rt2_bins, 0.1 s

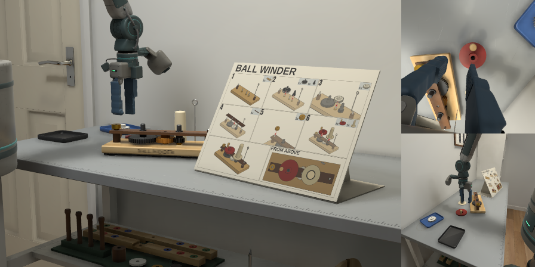R 567 -123 107, 1 0 -100, 100 -2 1, 43. Base. Camera -915 -1293 367, 84 52 -18, 52 -85 -1

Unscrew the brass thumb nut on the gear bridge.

0 114 121 131 128 129 92 142 128 128 128
